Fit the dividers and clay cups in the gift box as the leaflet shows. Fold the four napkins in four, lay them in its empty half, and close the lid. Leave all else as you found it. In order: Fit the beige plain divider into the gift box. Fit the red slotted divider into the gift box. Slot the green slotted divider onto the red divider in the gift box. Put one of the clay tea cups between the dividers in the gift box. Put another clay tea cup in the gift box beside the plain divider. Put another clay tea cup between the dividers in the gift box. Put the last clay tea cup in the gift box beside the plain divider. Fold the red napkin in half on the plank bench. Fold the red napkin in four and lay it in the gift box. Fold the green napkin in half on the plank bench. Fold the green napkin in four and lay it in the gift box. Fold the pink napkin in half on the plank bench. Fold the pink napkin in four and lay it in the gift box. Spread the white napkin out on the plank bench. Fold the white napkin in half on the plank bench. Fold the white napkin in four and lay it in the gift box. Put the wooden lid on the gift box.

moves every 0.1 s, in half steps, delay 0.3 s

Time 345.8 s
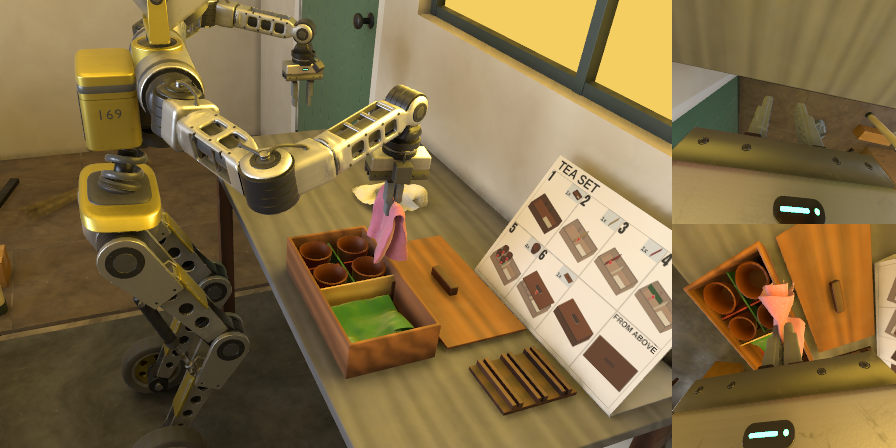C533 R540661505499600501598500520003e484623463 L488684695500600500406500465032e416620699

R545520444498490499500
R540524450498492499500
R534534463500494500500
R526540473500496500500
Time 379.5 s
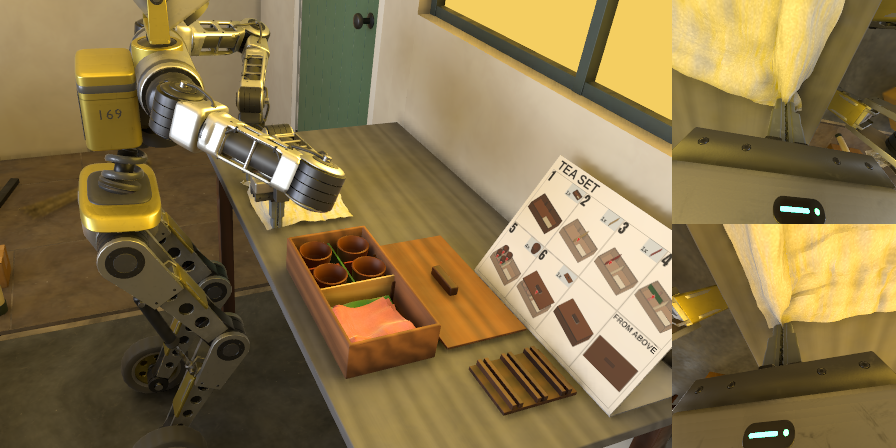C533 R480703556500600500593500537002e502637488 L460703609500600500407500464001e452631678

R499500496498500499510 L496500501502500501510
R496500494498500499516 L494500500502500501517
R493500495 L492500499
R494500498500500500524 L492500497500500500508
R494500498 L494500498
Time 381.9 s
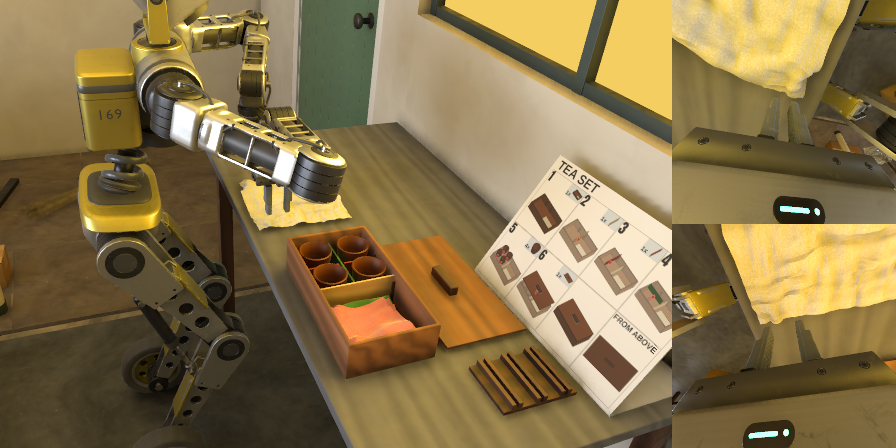C533 R482693557499600500593501537032e503631488 L462692609500600501407500463010e452625679

R564496529 L576490513
R560502527 L573496515
R555510525 L569500513500500500490
R551516524 L566504510
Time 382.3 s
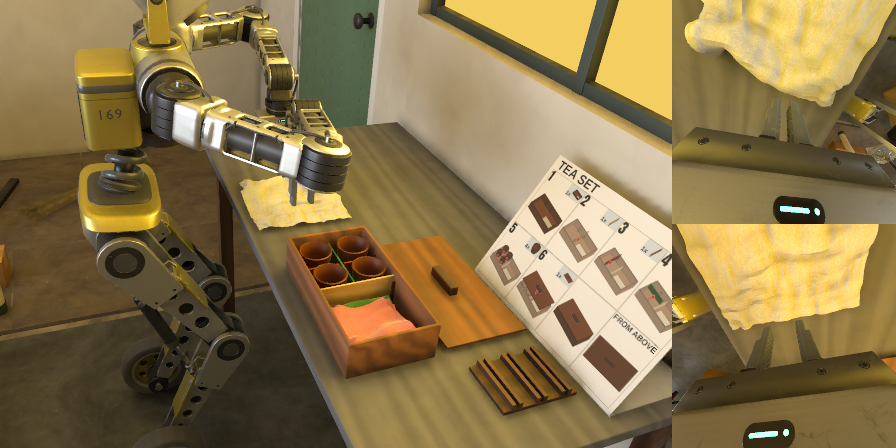C533 R496690563499600500593501537032e505629492 L479688612500600500407500463010e453622679

R547518523 L564508510
R542516519 L556510511
R535514516 L546508507
R523510512 L534506505
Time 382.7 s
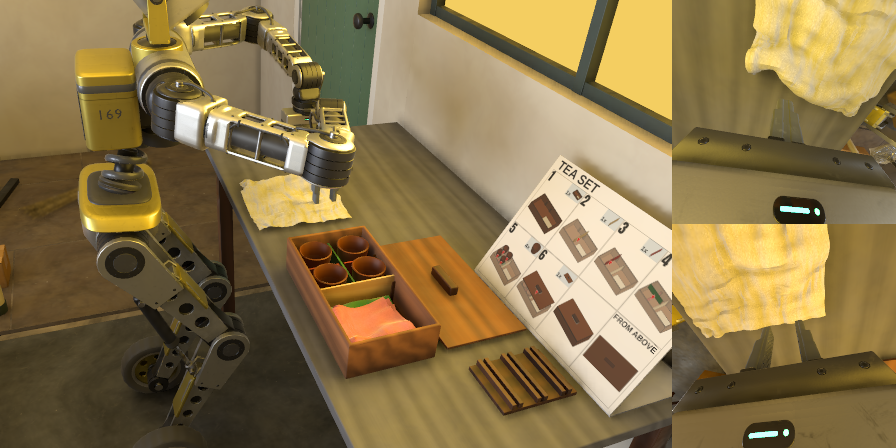C533 R510693569499600500593501537032e507630498 L496688615499600500407499463000e457623674

R516508508 L522504503
L510502501
hold
L500500500
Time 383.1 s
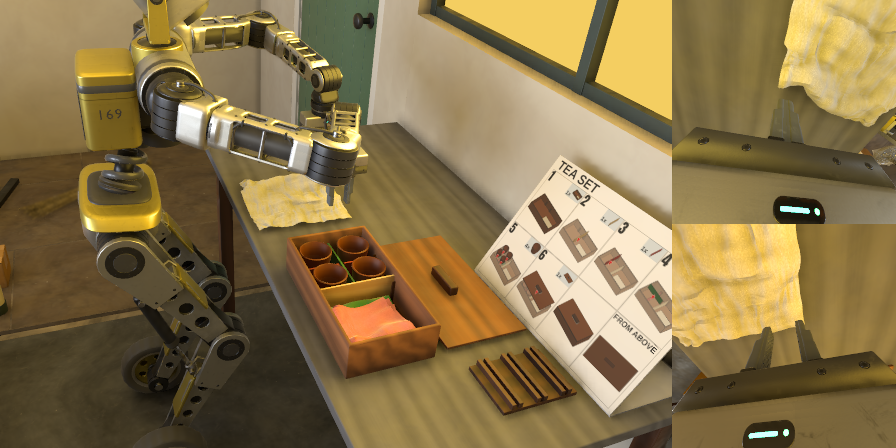C533 R516695572499600500593501537032e508631501 L505690617499600500407499463000e459624671

hold
hold
R500502500 L500504500
R501506498 L501508498e500496500
R501512498 L501516498
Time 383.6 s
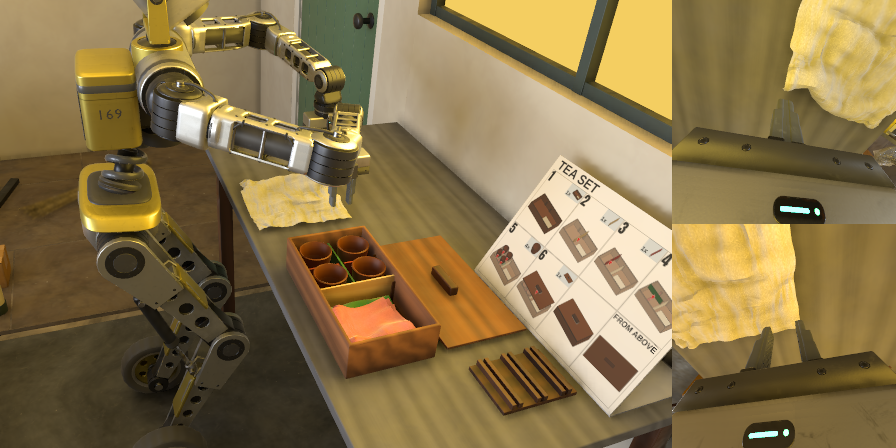C533 R517696573500600500593500537032e508631502 L506690617499600500407500463000e460624671

R499516497 L501522496498500499500
R499520497 L499530496
R501522498 L501532496
R501520498 L501530496
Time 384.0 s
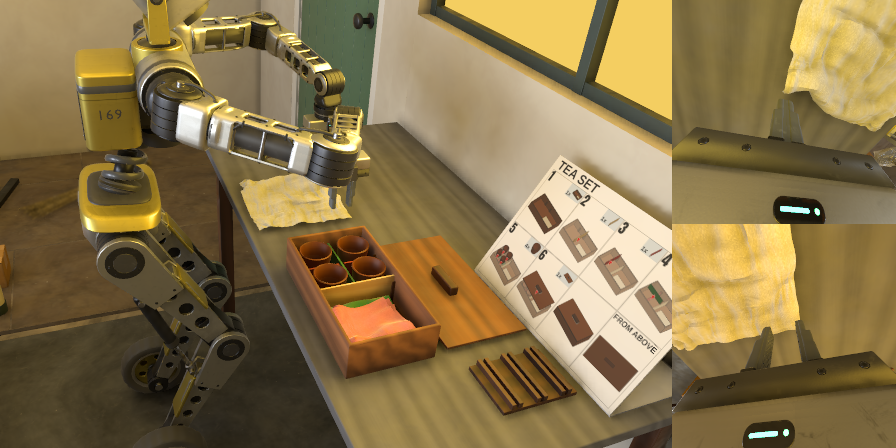C533 R517697573500600500593500537032e508632502 L506693617500600500407500463000e460624670

R498518499 L501528496
R498516499 L501526498501500498500
R500514500 L501524498
R500512500 L501520498
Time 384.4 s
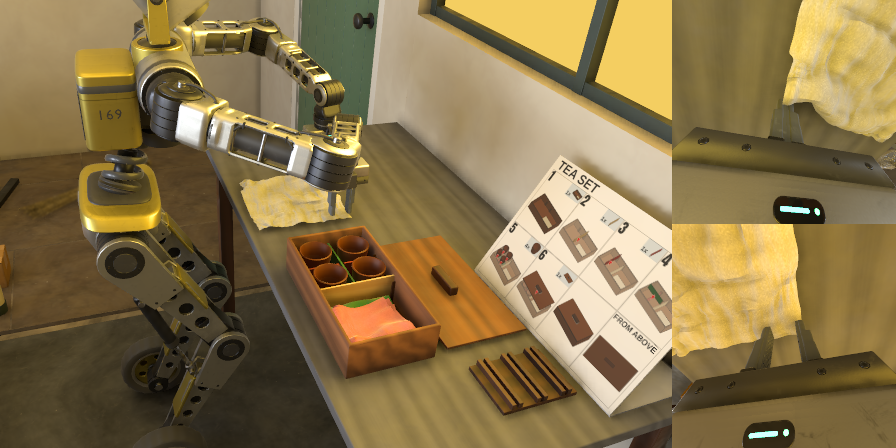C533 R517702572500600500593500537032e507634502 L506700616500600500407500463000e461629669

R500510500 L501516498
R500508500 L501512498
L500508500
hold
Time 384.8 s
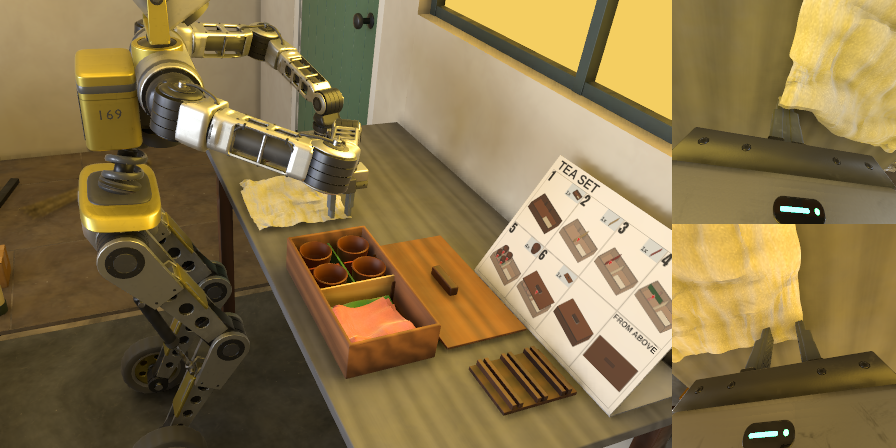C533 R517705572500600500593500537032e507635502 L507704616500600500407500463000e461631669

hold
R496504499500500500495
R492504497500500500490
R493504495e501494498
R496504494500500500497 L500504500
